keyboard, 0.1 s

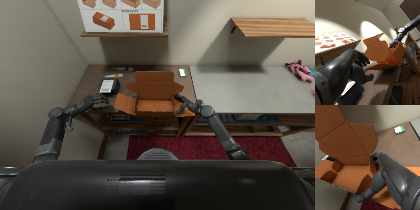R 100 603 365, -88 47 -3, -1 5 100, 96, tips 14 -25 115, 21 122 114, 4 121 116, -12 116 116, -28 113 96. L -314 544 330, 68 63 38, -55 78 -31, 35, tips 15 -22 125, 21 -72 125, 4 -72 125, -12 -72 121, -28 -75 109. Base. Head 0 58. Camera 1411, 0 86 52, 100 0 0

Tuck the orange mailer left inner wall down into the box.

L> d6 f15 w3 i1 l2
